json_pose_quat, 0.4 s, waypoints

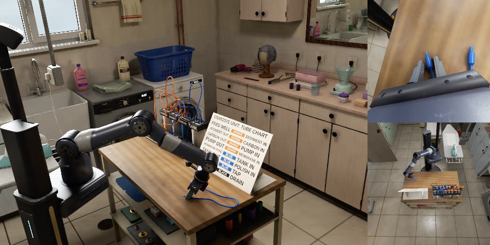R 284 -476 17, -5 49 -87, 99 13 1, 28. Base. Camera -859 -1200 935, 78 50 -37, 51 -86 -6
{"arm": {"position": [0.284, -0.476, 0.017], "rotation": [0.189, -0.639, -0.726, -0.172], "gripper": 0.028}, "base": [0.000, 0.000, 0.000]}

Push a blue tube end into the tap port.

{"arm": {"position": [0.284, -0.476, 0.016], "rotation": [0.185, -0.639, -0.727, -0.171], "gripper": 0.000}}
